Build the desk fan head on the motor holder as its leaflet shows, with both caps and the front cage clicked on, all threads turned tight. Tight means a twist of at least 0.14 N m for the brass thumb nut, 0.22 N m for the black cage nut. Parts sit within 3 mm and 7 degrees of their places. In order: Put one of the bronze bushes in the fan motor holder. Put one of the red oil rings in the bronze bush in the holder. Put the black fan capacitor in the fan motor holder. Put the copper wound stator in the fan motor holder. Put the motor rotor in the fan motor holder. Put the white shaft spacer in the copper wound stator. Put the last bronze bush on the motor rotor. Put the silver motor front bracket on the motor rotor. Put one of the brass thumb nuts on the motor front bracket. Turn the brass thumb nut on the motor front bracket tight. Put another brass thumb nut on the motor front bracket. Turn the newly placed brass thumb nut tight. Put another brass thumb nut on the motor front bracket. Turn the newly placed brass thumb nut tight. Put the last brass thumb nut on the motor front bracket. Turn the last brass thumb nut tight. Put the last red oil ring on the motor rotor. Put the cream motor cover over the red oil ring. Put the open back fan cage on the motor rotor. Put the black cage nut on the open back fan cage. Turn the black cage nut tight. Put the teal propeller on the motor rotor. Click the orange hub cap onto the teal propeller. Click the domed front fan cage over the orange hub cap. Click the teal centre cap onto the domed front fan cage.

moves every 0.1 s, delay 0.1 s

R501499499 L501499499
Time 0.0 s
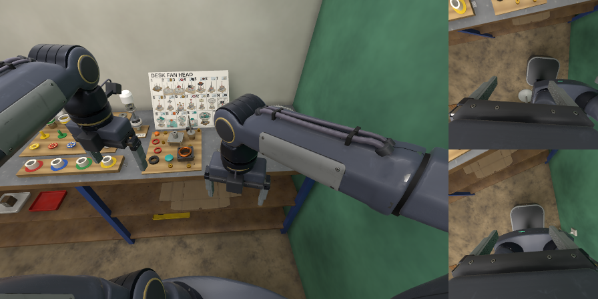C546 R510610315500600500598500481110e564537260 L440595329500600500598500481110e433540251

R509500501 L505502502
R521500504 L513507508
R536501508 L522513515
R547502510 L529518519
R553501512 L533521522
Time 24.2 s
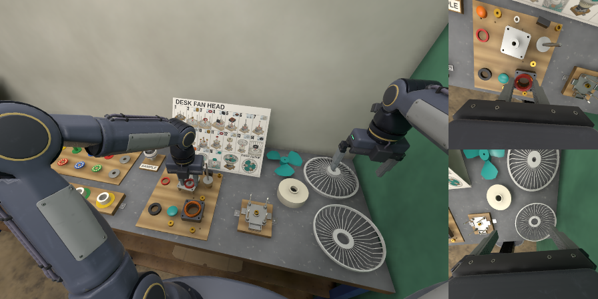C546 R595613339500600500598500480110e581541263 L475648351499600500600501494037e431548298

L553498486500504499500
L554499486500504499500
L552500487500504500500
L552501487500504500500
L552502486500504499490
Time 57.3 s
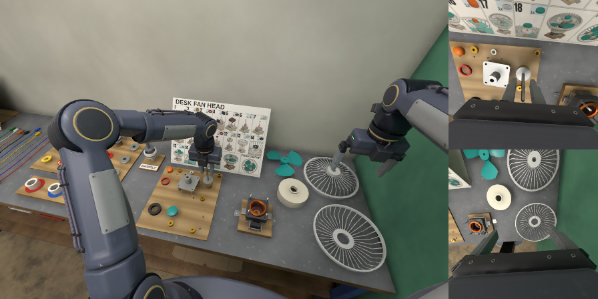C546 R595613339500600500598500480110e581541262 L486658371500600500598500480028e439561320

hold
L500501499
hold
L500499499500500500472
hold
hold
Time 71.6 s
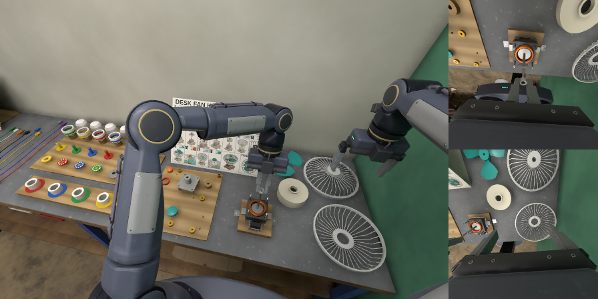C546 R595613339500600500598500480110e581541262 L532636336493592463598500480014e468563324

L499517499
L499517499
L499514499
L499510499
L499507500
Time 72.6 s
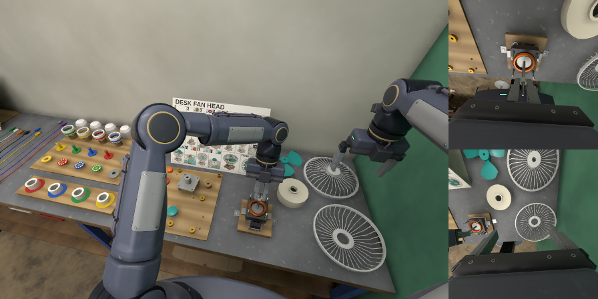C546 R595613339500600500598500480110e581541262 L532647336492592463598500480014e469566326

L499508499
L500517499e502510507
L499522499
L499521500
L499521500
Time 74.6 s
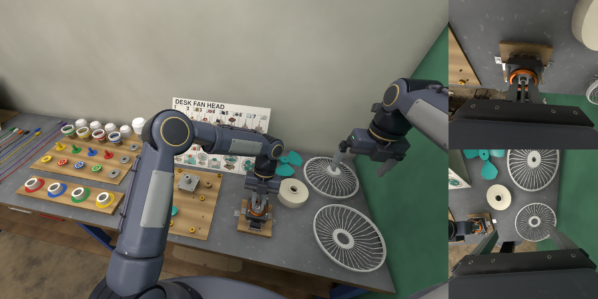C546 R595613339500600500598500480110e581541262 L532663336492592462598500480020e472573331

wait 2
L499486500
L499472500
L500460499
L499457498
L499454499e493486490
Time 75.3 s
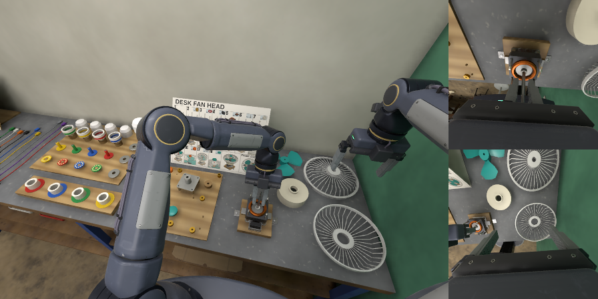C546 R595613339500600500598500480110e581541262 L532653336492592463598500480020e470569328

L499457500500501500500e495489492
L497465503500504500500e498493495
L493475505500508500508
L486484513500512500500
L481487522500516500500
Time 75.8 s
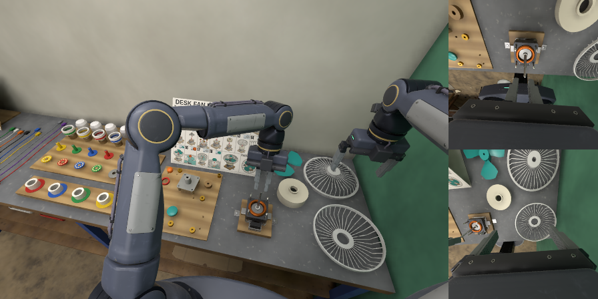C546 R595613339500600500598500480110e581541263 L531633338491593463597500474020e468563324

L478492527500519501500
L477495527500519501500
L476497527500519500500
L475498528500520500500
L476499529500520500500
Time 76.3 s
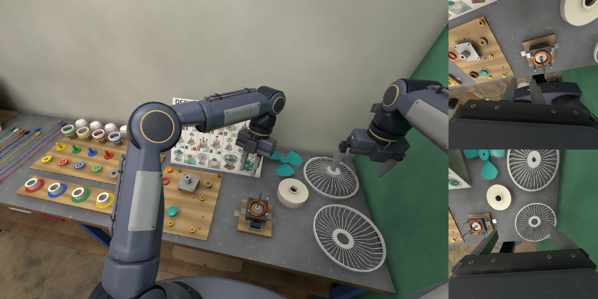C546 R595613339500600500598500480110e581541262 L520629351479592468583500445028e467566326

L477500528500519500500
L477503528501519500500
L477507528501519500500
L478512526500519501500
L479517525500520501500
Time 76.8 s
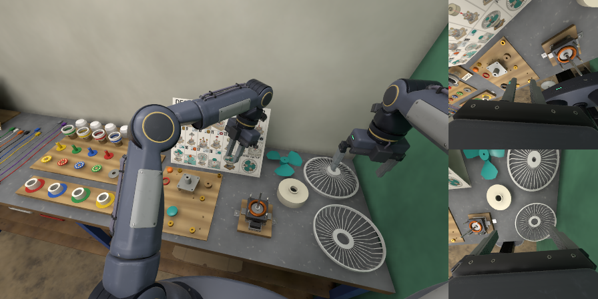C546 R595613339500600500598500480110e581541262 L507631367470593477559499419028e465569329

L483522521501519500500e493511508
L485526518501519500500e491512508
L488530515500519500500
L490531513500519500500
L492533510501519500500
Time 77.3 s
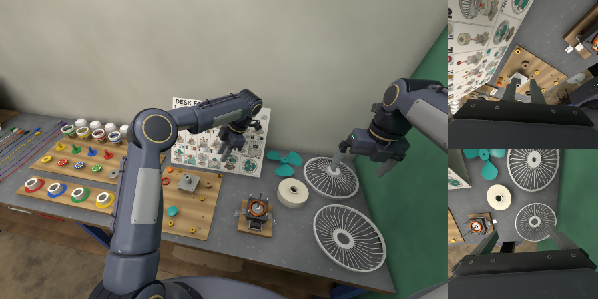C546 R595613339500600500598500480110e581541262 L499643378463592489527500404028e462575333

L494533507501519499500
L496535505500520499500
L498533504500519500500
L499529502501516500500
L499524501501512500500
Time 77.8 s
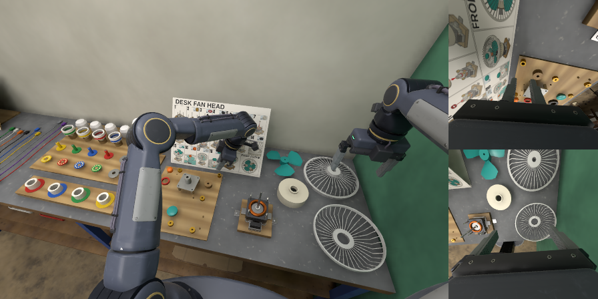C546 R595613339500600500598500480110e581541262 L496661382462592503491499400028e460580336

L499518500500507500500
L499511499
L500504499
L500501499
hold
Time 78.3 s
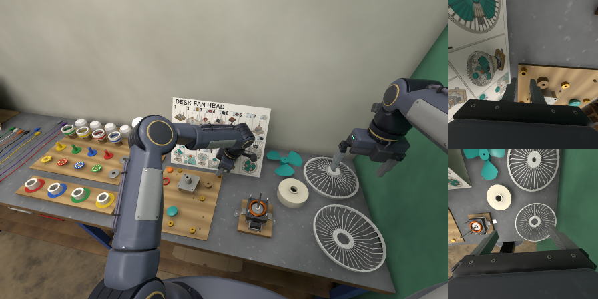C546 R595613339500600500598500480110e581541262 L496670383462592507480500402028e460582338

hold
L500509500e499508504
L500518500e500513506
L499519499
L499512499
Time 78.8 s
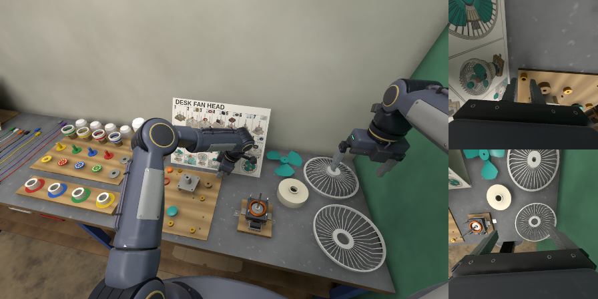C546 R595613339500600500598500480110e581541262 L496675383462592507480499402028e460585339

L500506499
hold
hold
L500499499500500500472
hold
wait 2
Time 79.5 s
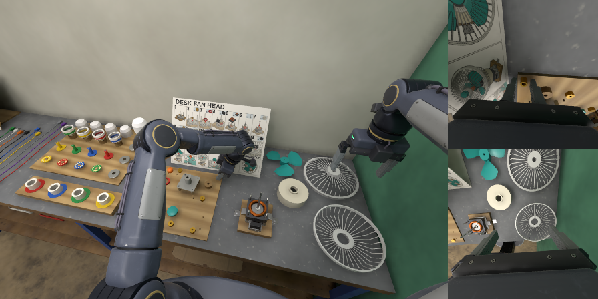C546 R595613339500600500598500480110e581541262 L496678383462592507480500402028e460587340

hold
hold
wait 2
L499488498501497499500
L499475498501493499500
L500465498500488500500
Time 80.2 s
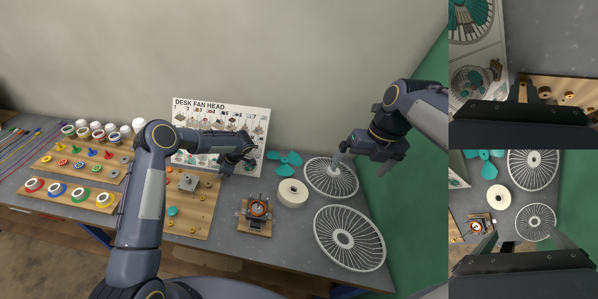C546 R595613339500600500598500480110e581541262 L496676383462592507482500402014e460586339

L501462496499484500500
L501460495500481500500
L502460494500480500500e503491495
L503460492500480501500
L505461490500480501500
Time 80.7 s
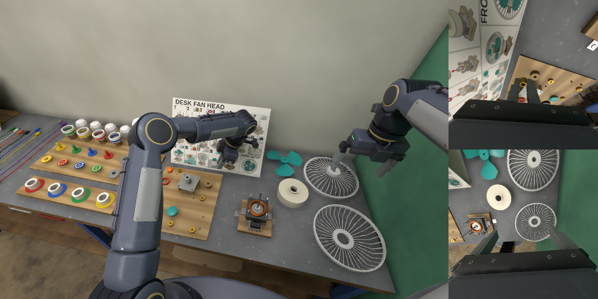C546 R595613339500600500598500480110e581541262 L497657381463593496510500401014e461579336

L507462488500481500500
L508464486499481500500
L511464483500480500500
L514468480500481500500
L517473475500481500500
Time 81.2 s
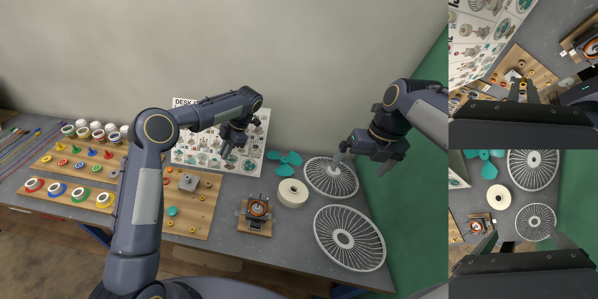C546 R595613339500600500598500480110e581541262 L501637375466592483545500411014e464573332

L519478472499481500500
L522486469499480500500
L524492468500480500500e503495496
L525496467500480500500
L525499466500481499500
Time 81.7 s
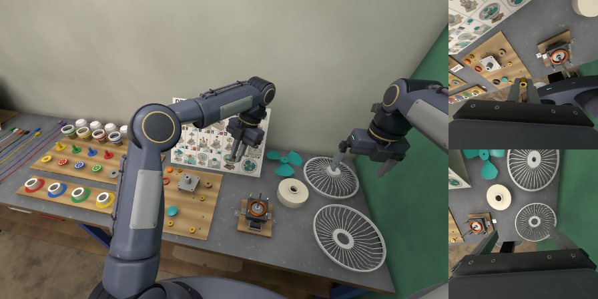C546 R595613339500600500598500480110e581541262 L513627360474592472574501433014e466567328

L524501467500481499500
L524502467500481500500
L524505468499481500500
L523509469500481499500
L517512478500484499500
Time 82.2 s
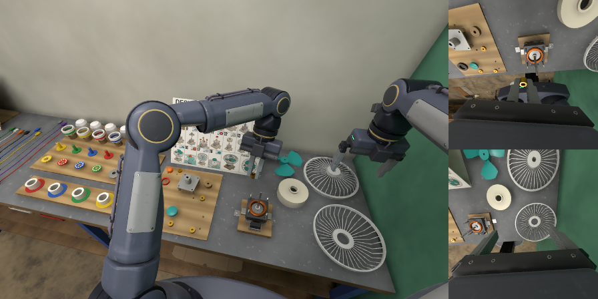C546 R595613339500600500598500480110e581541262 L526628343485592465593501463014e468563324

L511514485500488499500
L505514493500493500500
L500511497
hold
hold
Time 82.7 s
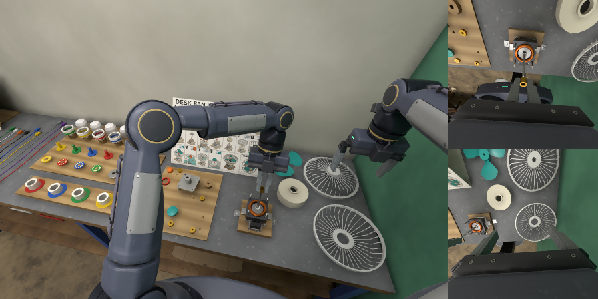C546 R595613339500600500598500480110e581541262 L532635336492592463598500480014e468563324

L499499500
hold
hold
hold
L499500499
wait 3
L499507499
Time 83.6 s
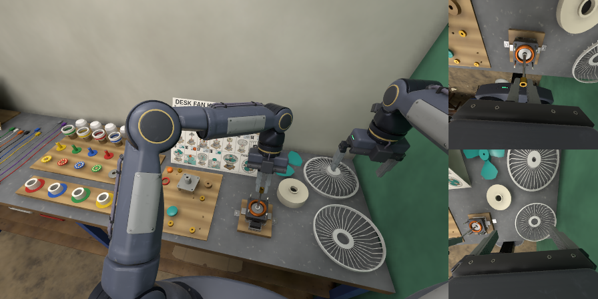C546 R595613339500600500598500480110e581541262 L532636336492592463598500480014e468563324

L499514499
L499518499
L499518499
L499515499
L499510500e499507506
